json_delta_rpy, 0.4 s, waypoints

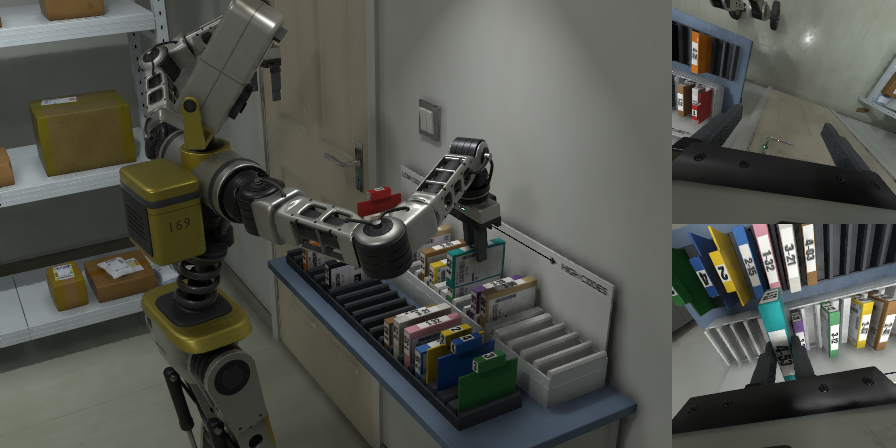R 399 -426 234, 14 -1 -99, 12 99 1, 21. L 380 360 396, 0 0 -100, 0 100 0, 110. Base. Camera -590 -1447 941, 50 76 -41, 83 -56 -3

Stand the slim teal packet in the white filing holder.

{"right": {"position": {"x": 47.9, "y": -133.4, "z": 3.4}, "rotation": {"roll": -0.3, "pitch": -0.2, "yaw": 0.0}, "grip": 0.00}, "base": {"forward": -0.1, "left": 0.1, "turn_left": 0.0}}
